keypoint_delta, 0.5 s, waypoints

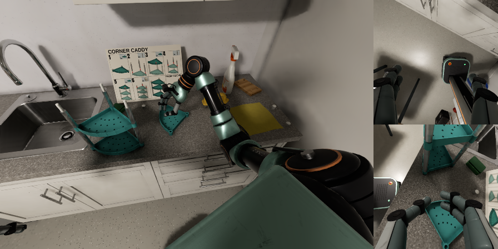R -95 442 478, -57 81 -8, -47 -24 85, 17, tips 0 -18 145, 12 16 146, -12 16 146. L -471 434 12, 0 100 0, 85 0 53, 126, tips 0 75 145, 12 -74 147, -12 -74 147. Base. Head -32 48. Camera 594, 0 74 67, 100 0 0

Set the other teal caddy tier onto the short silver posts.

R526564532585536562554528543t500500500i500500500m500500500 B500500500 E500500
